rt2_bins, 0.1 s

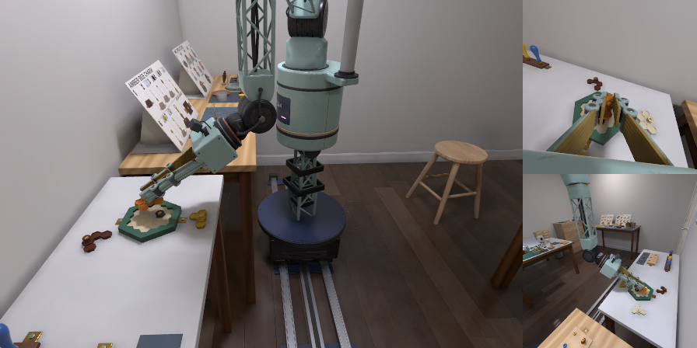R 744 427 883, 84 -12 -53, -14 -99 1, 15. Base. Camera 745 1137 1316, -35 -78 -51, -91 41 -1

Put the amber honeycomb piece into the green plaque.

0 134 132 126 128 127 146 254 128 128 128
